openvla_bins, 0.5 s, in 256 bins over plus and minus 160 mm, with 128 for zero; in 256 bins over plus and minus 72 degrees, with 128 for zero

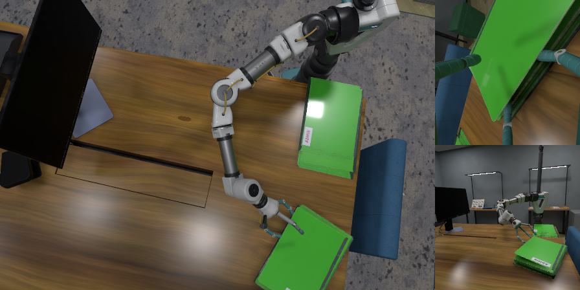R 299 331 1296, 66 59 46, -49 -12 86, 96, tips 0 -53 200, 51 25 199, -46 27 200. Base. Camera 1418, 1 -25 -97

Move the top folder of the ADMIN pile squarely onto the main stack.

112 107 89 132 122 130 138 128 128 128 123 129 129 128 128 128 128 128 128
